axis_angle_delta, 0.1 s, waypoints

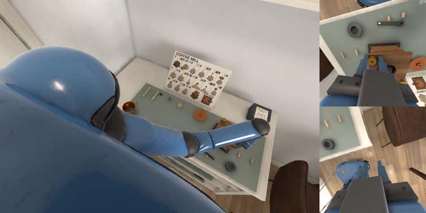R 366 -404 173, 26 2 -97, 9 -100 0, 28. L 533 -98 136, -1 1 -100, 20 98 1, 31. Base. Camera 81 47 882, 40 37 -84, 67 -74 0

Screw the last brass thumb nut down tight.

right position: 0.0 0.0 0.0; rotation: -0.49 -0.71 0.51 0.3
left position: 0.3 -0.1 0.0; rotation: 0.00 0.00 1.00 26.0
base: 0.0 0.0 0.0
